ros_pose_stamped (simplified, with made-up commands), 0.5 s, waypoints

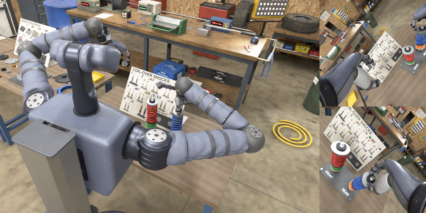R 467 -180 1037, -1 0 -100, 98 18 -1, 24, tips 14 27 124, 24 66 125, 6 66 125, -10 42 57, -22 41 51. L 501 160 1181, 0 0 -100, -86 50 0, 46, tips 15 -16 124, 24 -77 125, 6 -77 125, -10 -40 66, -22 -39 59. Base. Camera -372 -400 1687, 75 29 -60, 39 -92 5
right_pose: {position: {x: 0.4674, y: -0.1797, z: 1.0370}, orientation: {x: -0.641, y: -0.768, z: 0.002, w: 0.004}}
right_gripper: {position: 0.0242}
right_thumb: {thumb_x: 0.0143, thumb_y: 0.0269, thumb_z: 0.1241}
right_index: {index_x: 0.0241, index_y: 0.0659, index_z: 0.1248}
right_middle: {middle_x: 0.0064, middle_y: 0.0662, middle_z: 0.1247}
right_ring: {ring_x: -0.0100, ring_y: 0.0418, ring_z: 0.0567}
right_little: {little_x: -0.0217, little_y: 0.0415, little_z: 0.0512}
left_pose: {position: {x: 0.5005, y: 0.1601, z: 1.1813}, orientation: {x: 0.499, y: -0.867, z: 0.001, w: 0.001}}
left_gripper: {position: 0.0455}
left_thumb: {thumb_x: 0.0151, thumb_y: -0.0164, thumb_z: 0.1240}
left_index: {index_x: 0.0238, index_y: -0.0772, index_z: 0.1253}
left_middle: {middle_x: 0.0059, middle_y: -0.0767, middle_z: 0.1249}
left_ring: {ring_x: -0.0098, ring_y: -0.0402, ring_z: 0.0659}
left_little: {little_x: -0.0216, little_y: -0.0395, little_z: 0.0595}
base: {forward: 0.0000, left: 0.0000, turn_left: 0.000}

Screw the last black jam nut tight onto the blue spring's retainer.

right_pose: {position: {x: 0.4684, y: -0.1791, z: 1.0369}, orientation: {x: -0.707, y: -0.707, z: 0.003, w: 0.002}}
right_gripper: {position: 0.0320}
right_thumb: {thumb_x: 0.0143, thumb_y: 0.0223, thumb_z: 0.1243}
right_index: {index_x: 0.0242, index_y: 0.0701, index_z: 0.1248}
right_middle: {middle_x: 0.0064, middle_y: 0.0706, middle_z: 0.1250}
right_ring: {ring_x: -0.0094, ring_y: 0.0413, ring_z: 0.0567}
right_little: {little_x: -0.0211, little_y: 0.0409, little_z: 0.0515}
left_pose: {position: {x: 0.5007, y: 0.1607, z: 1.1811}, orientation: {x: 0.499, y: -0.867, z: 0.002, w: 0.002}}
left_gripper: {position: 0.0452}
left_thumb: {thumb_x: 0.0148, thumb_y: -0.0162, thumb_z: 0.1241}
left_index: {index_x: 0.0237, index_y: -0.0770, index_z: 0.1252}
left_little: {little_x: -0.0215, little_y: -0.0396, little_z: 0.0593}
base: {forward: -0.0001, left: 0.0000, turn_left: -0.001}
